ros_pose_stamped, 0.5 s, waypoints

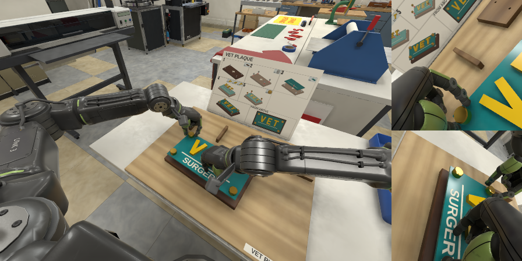R 360 96 72, 1 0 -100, 49 87 1, 19, tips 15 22 124, 15 70 126, 6 44 75, -10 40 66, -21 39 60. L 497 229 77, 0 1 -100, -87 49 0, 5, tips 0 -32 125, 31 -59 125, 7 -45 70, -10 -41 62, -22 -40 56. Base. Camera 95 33 528, 65 29 -70, 40 -92 0
right_pose: {position: {x: 0.3595, y: 0.0955, z: 0.0716}, orientation: {x: 0.252, y: 0.968, z: 0.003, w: 0.006}}
right_gripper: {position: 0.0195}
right_thumb: {thumb_x: 0.0150, thumb_y: 0.0224, thumb_z: 0.1244}
right_index: {index_x: 0.0151, index_y: 0.0701, index_z: 0.1256}
right_middle: {middle_x: 0.0064, middle_y: 0.0435, middle_z: 0.0745}
right_ring: {ring_x: -0.0096, ring_y: 0.0401, ring_z: 0.0664}
right_little: {little_x: -0.0212, little_y: 0.0389, little_z: 0.0597}
left_pose: {position: {x: 0.4968, y: 0.2294, z: 0.0768}, orientation: {x: -0.505, y: 0.863, z: 0.003, w: 0.002}}
left_gripper: {position: 0.0048}
left_thumb: {thumb_x: -0.0001, thumb_y: -0.0323, thumb_z: 0.1247}
left_index: {index_x: 0.0305, index_y: -0.0593, index_z: 0.1252}
left_middle: {middle_x: 0.0069, middle_y: -0.0448, middle_z: 0.0697}
left_ring: {ring_x: -0.0096, ring_y: -0.0412, ring_z: 0.0620}
left_little: {little_x: -0.0218, little_y: -0.0398, little_z: 0.0559}
base: {forward: 0.0000, left: 0.0000, turn_left: 0.000}

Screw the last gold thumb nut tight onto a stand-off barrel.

right_pose: {position: {x: 0.3591, y: 0.0935, z: 0.0569}, orientation: {x: 0.254, y: 0.967, z: 0.000, w: 0.005}}
right_gripper: {position: 0.0040}
right_thumb: {thumb_x: 0.0160, thumb_y: 0.0279, thumb_z: 0.1235}
right_index: {index_x: 0.0151, index_y: 0.0711, index_z: 0.1256}
right_middle: {middle_x: 0.0063, middle_y: 0.0436, middle_z: 0.0746}
right_ring: {ring_x: -0.0096, ring_y: 0.0401, ring_z: 0.0666}
right_little: {little_x: -0.0210, little_y: 0.0389, little_z: 0.0597}
left_pose: {position: {x: 0.4974, y: 0.2294, z: 0.0763}, orientation: {x: -0.505, y: 0.863, z: 0.003, w: 0.001}}
left_gripper: {position: 0.0112}
left_thumb: {thumb_x: 0.0174, thumb_y: -0.0299, thumb_z: 0.1239}
left_index: {index_x: 0.0152, index_y: -0.0619, index_z: 0.1243}
left_middle: {middle_x: 0.0069, middle_y: -0.0448, middle_z: 0.0689}
left_ring: {ring_x: -0.0096, ring_y: -0.0412, ring_z: 0.0612}
left_little: {little_x: -0.0216, little_y: -0.0398, little_z: 0.0560}
base: {forward: 0.0001, left: 0.0000, turn_left: -0.001}
